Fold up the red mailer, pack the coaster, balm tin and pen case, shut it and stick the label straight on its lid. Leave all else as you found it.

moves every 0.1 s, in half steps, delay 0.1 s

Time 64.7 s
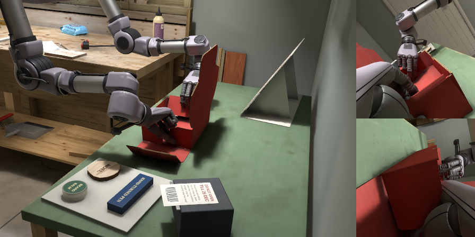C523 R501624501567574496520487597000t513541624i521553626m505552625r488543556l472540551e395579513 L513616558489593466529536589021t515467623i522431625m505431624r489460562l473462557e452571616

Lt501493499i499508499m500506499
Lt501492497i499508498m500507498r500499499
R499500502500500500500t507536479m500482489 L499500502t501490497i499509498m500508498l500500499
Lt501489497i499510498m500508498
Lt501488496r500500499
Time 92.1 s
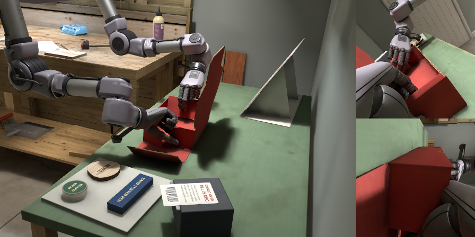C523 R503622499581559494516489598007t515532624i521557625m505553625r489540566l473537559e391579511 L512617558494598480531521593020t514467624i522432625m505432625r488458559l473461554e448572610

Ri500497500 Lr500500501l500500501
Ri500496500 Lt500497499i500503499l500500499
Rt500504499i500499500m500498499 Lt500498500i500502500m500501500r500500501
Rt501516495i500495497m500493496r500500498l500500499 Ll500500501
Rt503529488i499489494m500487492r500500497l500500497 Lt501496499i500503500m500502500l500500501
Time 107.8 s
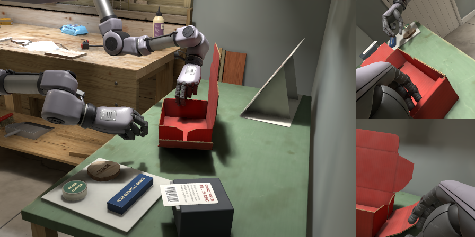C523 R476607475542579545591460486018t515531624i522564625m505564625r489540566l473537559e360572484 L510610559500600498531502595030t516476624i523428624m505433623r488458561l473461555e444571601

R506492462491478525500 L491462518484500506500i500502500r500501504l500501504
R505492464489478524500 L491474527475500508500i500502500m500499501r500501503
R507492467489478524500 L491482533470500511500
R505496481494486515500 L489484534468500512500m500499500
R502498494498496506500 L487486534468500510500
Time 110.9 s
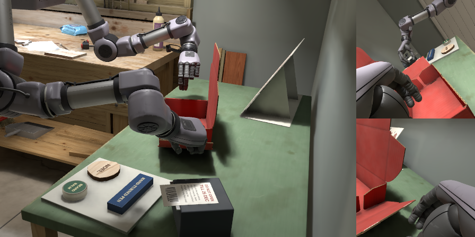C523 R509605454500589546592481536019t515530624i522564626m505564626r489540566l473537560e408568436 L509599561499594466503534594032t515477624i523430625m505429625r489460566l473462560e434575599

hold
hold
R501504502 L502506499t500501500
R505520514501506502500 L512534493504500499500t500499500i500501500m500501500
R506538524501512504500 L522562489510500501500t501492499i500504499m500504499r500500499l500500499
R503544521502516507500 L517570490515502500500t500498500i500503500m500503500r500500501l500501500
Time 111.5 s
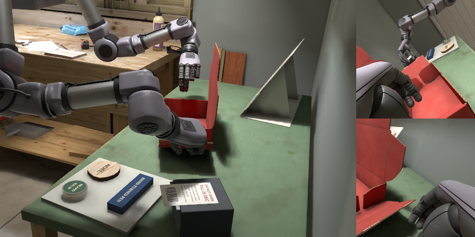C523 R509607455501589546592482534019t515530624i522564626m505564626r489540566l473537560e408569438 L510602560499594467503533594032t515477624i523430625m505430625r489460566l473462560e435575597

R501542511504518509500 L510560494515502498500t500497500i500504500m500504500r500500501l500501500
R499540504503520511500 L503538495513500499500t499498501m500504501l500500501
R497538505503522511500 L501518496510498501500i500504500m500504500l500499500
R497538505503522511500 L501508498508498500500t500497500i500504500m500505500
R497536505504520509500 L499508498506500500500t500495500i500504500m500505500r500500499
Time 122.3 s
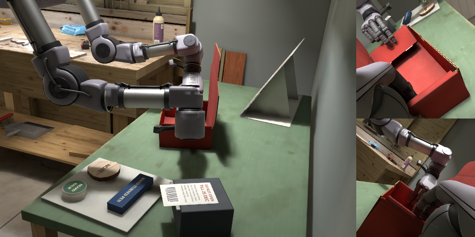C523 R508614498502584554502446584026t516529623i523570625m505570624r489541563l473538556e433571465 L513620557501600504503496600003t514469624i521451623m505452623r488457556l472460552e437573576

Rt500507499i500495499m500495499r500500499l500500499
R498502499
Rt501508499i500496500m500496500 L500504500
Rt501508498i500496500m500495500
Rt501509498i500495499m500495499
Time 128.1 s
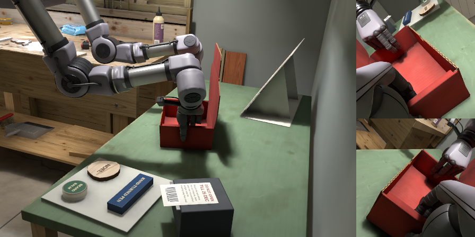C523 R510619499503600502503498600005t516534622i521554622m505555621r488543553l472540551e432573488 L513620557502600504503496600003t514470624i521452623m505452623r488457555l472460552e437573576

R485532508502500507500t501515495m500501500
R485532508
Ri500501501
Rt501515495
hold
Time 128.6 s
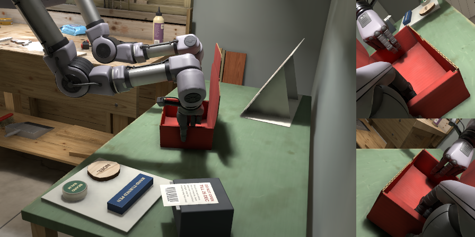C523 R510619499503600501503499600007t515534622i521556623m505556622r488543553l472540551e432573488 L514620557502600504503496600003t514470624i521452623m505452623r488457555l472460552e437573576

Rt501514496
R483534508500500506500
R483536508496500507500
R483538508494502509500
R481540509495502509500
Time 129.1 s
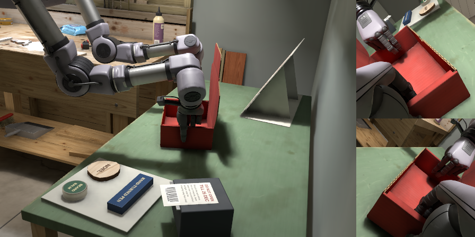C523 R510620500503600497503503600008t515533623i521556623m505556622r488542552l472540551e432572490 L514620557502600504503496600003t514470624i521452623m505452623r488457555l472460552e437572576

R481538507498500508500m500501500
hold
hold
R491502502500500500500 L493504502500500500500
hold
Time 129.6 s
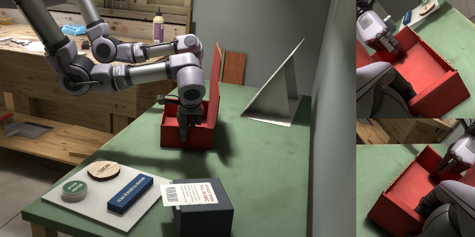C523 R510620500503600495503505600009t515533623i521556623m505557622r488542552l472540551e432572491 L514620557502600504503496600003t514470624i521452623m505452623r488457556l472460552e437573576

R497506503t502517495i500497499m500497500 L494506500
Rm500496500
Rt502517495
Rt502517494
R495514505503500505500
R490530508506502510500
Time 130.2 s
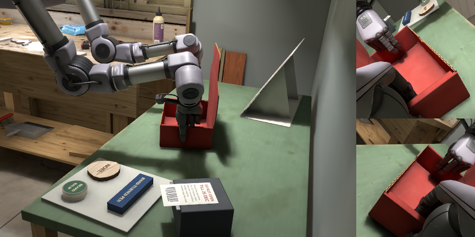C523 R509620499504600494503505600005t515535623i521556623m505555622r488543554l472540551e432573492 L513620557502600504503496600003t514470624i521451623m505452623r488457556l472460552e437573576

R485542510505502512500
R483542508i500498500
R484540506504502509500
hold
hold
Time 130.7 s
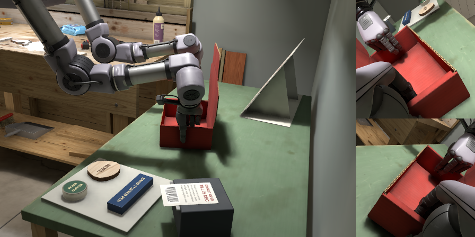C523 R509620500503600495503505600006t514532624i521553623m505553622r488542552l472540551e432572492 L513620557502600504503496600003t514470624i521451623m505452623r488457556l472460552e437573576

R482538504506500510500t503524492i500498499m500497499 L494512498499500502500
R482538504508500510500t505535484i499492496m500492496r500500504 L492520498497500503500
R483536502t505538481i499491495m500491495 L488526497
R483536502508502508500t506540481i499490496m500490495 L486532496497500503500
R483536502508502508500t506540480i499490496r500501504
R483534502510502511500
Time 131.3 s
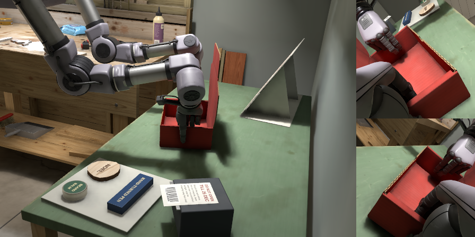C523 R509620500503600497503503600004t514532624i521551622m505551621r488542552l472540551e432573490 L513620557501600503503497600003t514470624i520452623m505452622r488457555l472460552e437573576

R483536502508502510500
hold
hold
R485538502504502509500
R484538504499502510500
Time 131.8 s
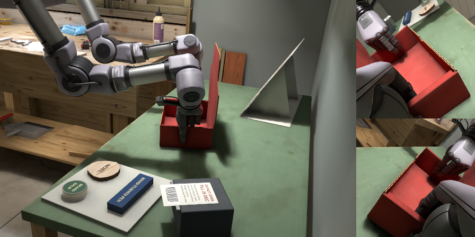C523 R509620500503600498503501600004t514532624i521551622m505551622r488543553l472540551e432573490 L513620557501600504503496600003t514470624i520452623m505452623r488457555l472460552e437573576

R482540504497502510500
R482540506499502510500
R482540506
hold
hold
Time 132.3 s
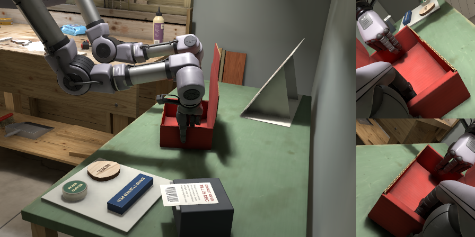C523 R509621500503600495503505600003t514533624i521551622m505551622r488543552l472540551e432572492 L514620557502600504503496600003t514470624i520452623m505452622r488457555l472460552e437573576

R482540506502500509500
hold
R480540505504500509500
R481538503506500510500t504530488i499493497m500493496r500500502
R481528501512500509500t501511497i500497499m500498499r500500501
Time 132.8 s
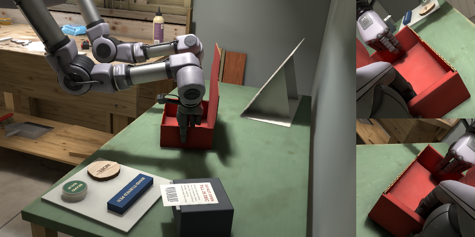C523 R509621500502600494503506600003t514532624i521551622m505551621r488543552l472540551e432572492 L514620557502600504503496600003t514470624i520452623m505452622r488457555l472460552e437573576

R484518498521500508500t500499500i500501500m500501500r500500501
R485506494525502507500r500500501
R488496491523502506500i500502500m500502500r500499500
R491488487524502504500t501502499i500502500r500500499
R497482487522502502500t501500499i500504500m500504500r500499500
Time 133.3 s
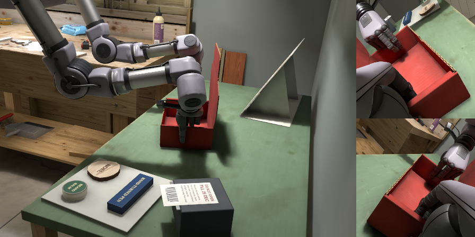C523 R508619500500599512503488599009t514529624i521553622m505553622r488542553l472540551e432573483 L514620557502600503503497600003t514470624i520452623m505452623r488457555l472460552e437573576

R496486491514500502500t501496500i501509502m500510502r500499504l500499503
Ri501514502m500513502r500497506l500499504
Rt501498501m500511503r500498508l500499504
Ri500505501m500505501l500499504
Rm500501501r500500506l500499504
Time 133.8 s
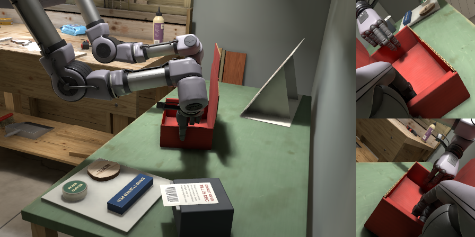C523 R509616499499598518503482598027t515526624i522567624m505567625r489540560l473539555e433573480 L514620557502600503503497600003t514470624i520452623m505452623r488457555l472460552e437572576

Rr500500505
R494506498
R495508497l500500501
hold
hold
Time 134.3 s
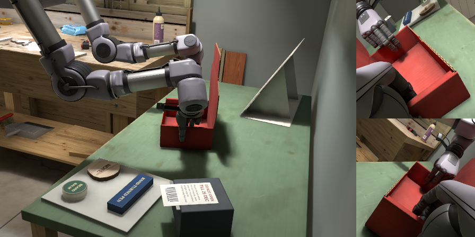C523 R509617499499598518503482598026t515526625i522567625m505567625r489540566l473538559e433573480 L514620557502600503503497600003t514470624i520452623m505452623r488457555l472460552e437572576

R494502498
hold
R493484496504500499500 L484532498
R494446492513502499500
R492424483523502500500 L484534498
R488430476529504501500
R487452470530510504500t500504499i500498500m500497500
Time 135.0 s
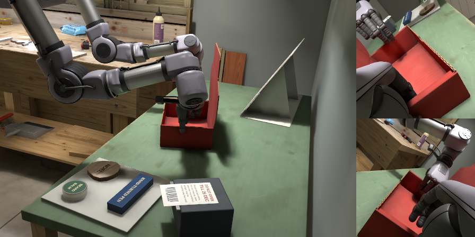C523 R508605498500596529504471595026t515526625i522567625m505567625r489540566l473538559e431573471 L514620557502600503503497600003t514470624i520452623m505452623r488457555l472460552e437572576

R493472465528518505500t500506499i500496500m500495500
R496486460527524509500t500505500
R499492456524528511500t500503500i500496500m500495500
R502494455522530510500t500503500i500496500m500495500
R503496457522530510500t500504500i500496500m500495500
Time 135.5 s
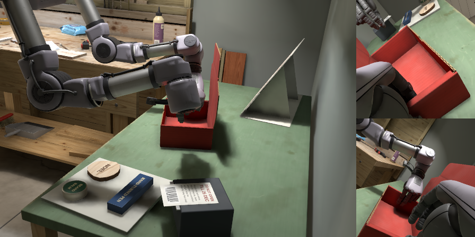C523 R508598489503586551524450583015t515532624i522562625m505561625r489540566l473538559e423572453 L514620557502600503503497600003t514470624i520452623m505452623r488457555l472460552e437572576

R501496457522532510500i500496500m500495500
R502494455522532510500t500504500i500496500m500495500
R511494459520528510500t500504500i500496500m500495500
R530496467516522509500t500504500i500496500m500495500
R554498475511516505500t500504500i500496500
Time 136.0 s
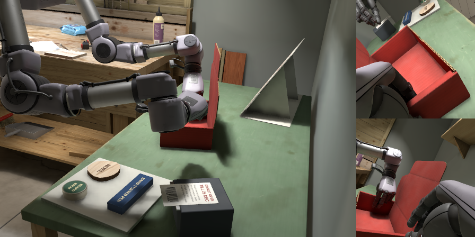C523 R512595478512576564550439562002t515538624i521556625m505553625r489540566l473538559e417570443 L514620557502600503503497600003t514470624i520452623m505452623r488457555l472460552e437572576

R582498487t500504500i500495500
R597498495t500502500i500499500
R599498502t501509497i500495498m500495498r500501499l500500499
R579500513t502523490i499489495m500489494r500500497l500500498
R548500531t504528486i499485493m500487492r500500497l500500497
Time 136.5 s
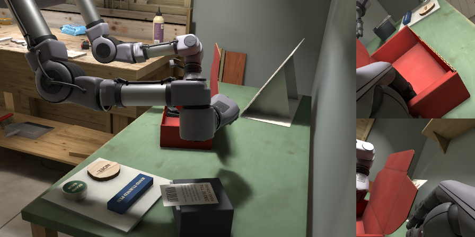C523 R533594476514573567553438557000t515541624i521552625m505550625r489540566l473538559e439562449 L514620557502600504503496600003t514470624i520452623m505452623r488457555l472460552e437572576

R515502543498502499500t502518492i499490496m500492495r500500497
R492506545500504500500t501508496i500495498m500497498r500500497l500500498
R476508535502506499500t500499500i500499500m500502501r500500497l500500498
R463512515505508497500i500499500r500500497l500500498
R454512500507510496500r500501498l500501498
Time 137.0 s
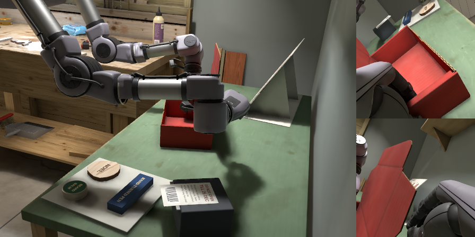C523 R538595486516573567554437556000t515543623i521553625m505549624r489540561l473538555e442563456 L514620557502600503503496600003t514470624i520452623m505452623r488457555l472460552e437572576

R449514497510512494500r500502499
R449516503510514492500r500501501
R451516512509516490500l500500501
R453516521507516488500t501506497i500496498m500497498
R457514530504512485500t503520491i499488495m500490495
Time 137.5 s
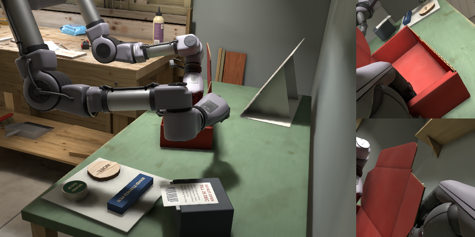C523 R526597488530566569555429543000t515542623i521553626m505550625r488541560l473539554e419574454 L514620557502600503503496600003t514470624i520452623m505452623r488457555l472460552e437572576

R465512536500510484500t505533481i499482491m500484490r500500499l500500499
R473512540498508483500t505534480i498481491m500484490r500501498l500501498
R482510545498506485500r500501497
R493508548497504487500t506532481i498480490l500501498
R502504548497502489500r500501498
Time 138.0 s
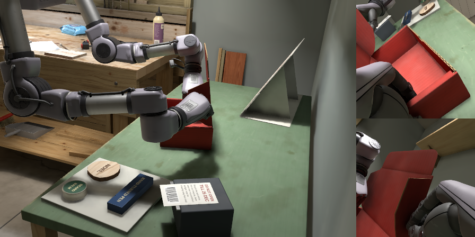C523 R521599498545560566547421540000t515546622i521552625m505546623r488542557l472540553e410579463 L514620557502600504503496600003t514470624i520452623m505452623r488457555l472460552e437572576

R506502547496502491500m500486490
R501502529t505529482i499482491m500487491r500501499l500501499
R488500493499500502500t503521488i499487494m500491494r500501498l500501498
R475496462502498509500t502513493i499491496m500495497r500501498
R469494454504496509500t501505497i500496499m500499500r500501498l500501498
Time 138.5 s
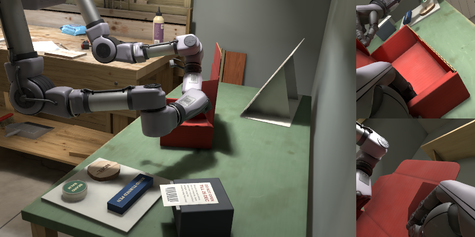C523 R521599503548560564545420540000t515546622i521552625m505547623r488544555l472541550e408579465 L514620557502600503503497600003t514470624i520452623m505452623r488457555l472460552e437572576

R463494459504496509500t499497500i500501500m500503502r500501498
R454490463502498507500t499497500i500501500r500499501l500499501
R450490472499496504500m500503501r500498503l500498503
R455492482495492503500r500498505l501498504
R467498491491486504500t499498500i500501500m500503501l500499503
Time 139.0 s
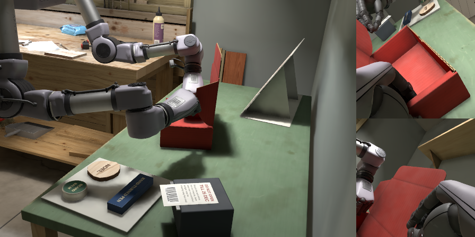C523 R510596494542562566548423541000t515542622i521554625m505550625r488542556l472540551e399578454 L514620557502600503503496600003t514470624i520452623m505452623r488457555l472460552e437572576

R480504499483478502500t499491501i501507501m500509501r500499505l500499504
R488508505479472501500t499482501i501515501m500517501r500499506l500498505
R490510506479472503500t500482501i502516500m500519500r500499506l500498506
R490510508478472504500m500512500r500499504
R490510508476472504500t501495501i500504500l500500502
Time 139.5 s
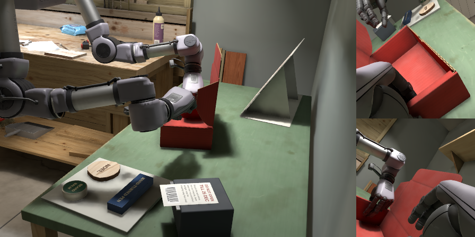C523 R506598495527573563538432563030t514524623i522569626m505569626r489540565l473537559e407577454 L514620557502600504503496600003t514470624i520452623m505452623r488457555l472460552e437572576

R490510508477470502500i500501500r500500501
R492510508479470503500t500500501
R492510508478472504500t500501500
R490510508476472504500m500500499
R490512508477472502500t501501500i500499499m500499499
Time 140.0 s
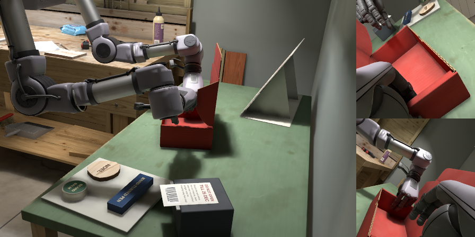C523 R504600497512584553522446581034t514522624i523571626m505571626r489540566l473537560e416576460 L514620557502600504503496600003t514470624i520452623m505452623r488457555l472460552e437572576

R492514508477474502500
R492522508479478503500t500502501i500495500m500496500
R492538508479486503500t500504500i500496500m500496500
R492552506479494503500t500501500i500499500m500499500
R493558504479498503500t501509498i500497499m500496499r500500499l500500499
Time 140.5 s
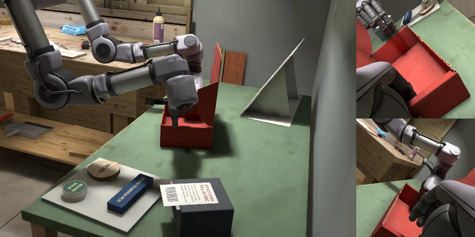C523 R503606499501593536504464593028t515524625i522567625m505568625r489540566l473537560e425575470 L514620557502600504503496600003t514470624i520452623m505452622r488457555l472460552e437572576

R496550501483498502500t500501500i500499500m500499500r500500501l500501500
R496530501487500501500t500503500i500496500m500496500r500500501l500501500
R496514501492500500500t499501501m500496501l500500501
R496508501494500500500t500503500i500496500m500495500l500499500
R496508499494500500500t500504500i500496500m500495500r500500499
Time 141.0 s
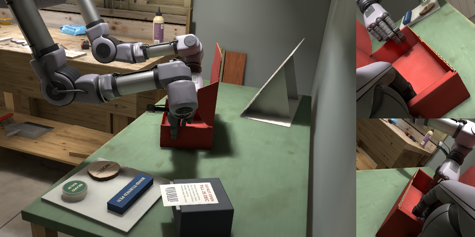C523 R502616499499597523503477597020t515529624i522564625m505563625r489540567l473538560e426576477 L514620557502600504503496600003t514470624i520452623m505452623r488457555l472460552e437572576

R494510500494500500500t500504500i500496500m500495500
R493512502492500500500t500504500i500496500m500495500
R493520502487500501500t500499500i500496500m500495500
R491528504487500501500i500496500m500495500r500500501
R488536505485500502500i500496500m500495500
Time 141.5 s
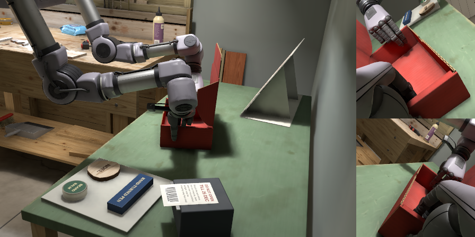C523 R503618500500599516503484599010t515532625i521558625m505556626r489540563l473537559e426576481 L514620557502600504503496600003t514470624i520452623m505452623r488457555l472460552e437572576

R487538503486500505500i500496500
R485536500i500495500m500499499
R484534498t501512497i500496498m500495497r500500507
Rt502526491i499490495m500488493r500500505l500500498
Rt505538482i499485491m500482489r500501503
